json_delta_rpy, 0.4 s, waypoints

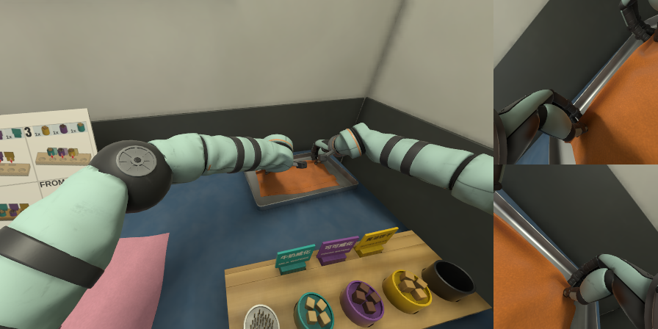R 803 -209 23, 20 5 -98, 96 21 20, 3, tips 14 31 105, 18 46 104, 4 46 103. L 744 -25 22, 19 4 -98, -96 -21 -20, 3, tips 14 -31 104, 18 -46 104, 4 -46 103. Base. Camera 267 4 410, 79 6 -61, 6 -100 -2

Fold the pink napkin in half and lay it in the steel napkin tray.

{"right": {"position": {"x": -0.4, "y": -0.9, "z": -0.1}, "rotation": {"roll": -0.2, "pitch": 0.7, "yaw": 0.2}, "grip": 0.43, "thumb": {"thumb_x": -1.9, "thumb_y": -15.1, "thumb_z": -0.4}, "index": {"index_x": 0.3, "index_y": 17.4, "index_z": 1.1}, "middle": {"middle_x": -0.4, "middle_y": 17.6, "middle_z": 1.7}}, "left": {"position": {"x": -0.9, "y": 0.2, "z": -0.4}, "grip": 0.44, "thumb": {"thumb_x": -1.7, "thumb_y": 15.2, "thumb_z": -0.2}, "index": {"index_x": 0.0, "index_y": -17.6, "index_z": 0.8}, "middle": {"middle_x": -1.0, "middle_y": -17.3, "middle_z": 1.9}}, "base": {"forward": 0.2, "left": -0.5, "turn_left": 0.0}}
